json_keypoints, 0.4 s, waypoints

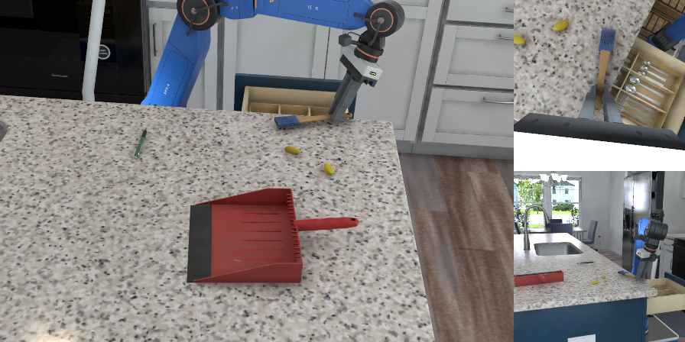R 813 -323 939, -35 -12 -93, -34 94 0, 16. Camera 660 -1980 1849, -2 83 -56, 100 6 5
{"arm": {"points": [854.3, -309.2, 1051.1, 818.8, -340.6, 939.3, 806.6, -306.4, 939.5]}}

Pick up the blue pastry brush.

{"arm": {"points": [880.3, -360.9, 1096.5, 859.5, -380.2, 979.4, 851.9, -361.3, 979.4]}}
